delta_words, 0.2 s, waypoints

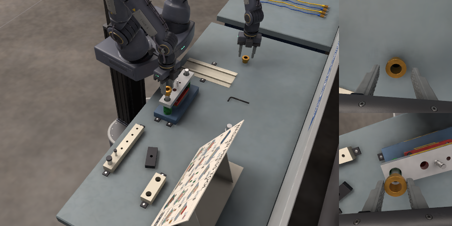R -12 992 1049, 0 100 0, 64 0 77, 37. L 390 1117 1430, 0 100 0, 98 0 -18, 54. Base. Camera 1165, 0 74 68, 100 0 0

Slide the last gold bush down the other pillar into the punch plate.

R right 1 down 6 tipaway 0 close 37 L down 13 away 1 tipaway 0 close 40 B500500500
